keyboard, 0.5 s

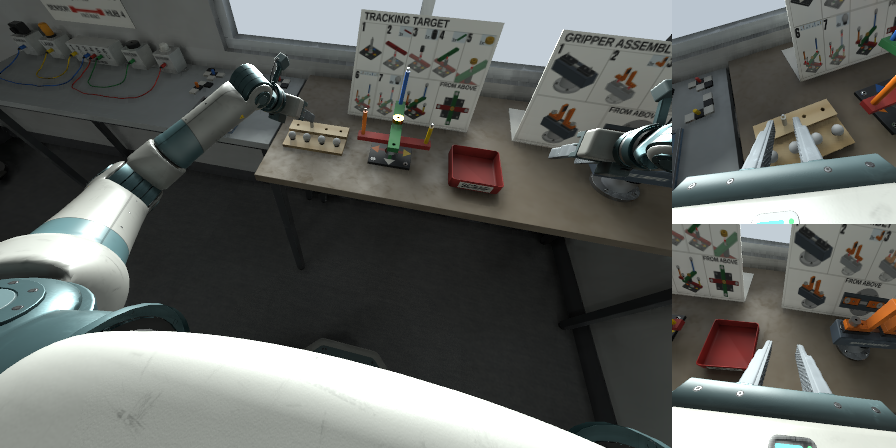R 537 410 450, 20 71 68, 96 0 -29, 44. L -98 484 713, 33 70 64, 88 0 -47, 34. Base. Camera 567, 0 84 54, 100 0 0

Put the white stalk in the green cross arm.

L> d14 f32 w26
